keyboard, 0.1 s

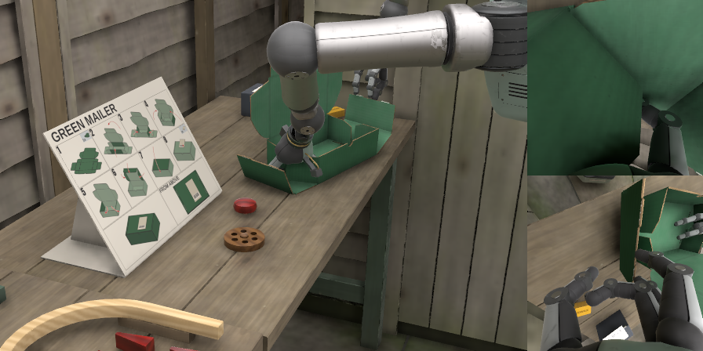R 301 572 1938, -27 91 -33, -56 -42 -71, 0, tips 0 -34 145, 23 36 147, 0 -22 97, -23 36 147. L 56 692 1656, -19 80 57, -83 18 -53, 0, tips 0 12 129, 23 -89 139, 0 -4 130, -23 -77 145. Base. Camera 702, 0 39 92, 100 -1 0

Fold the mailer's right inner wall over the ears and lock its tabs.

R> d7 r2 s5 k1 l1 L> w1
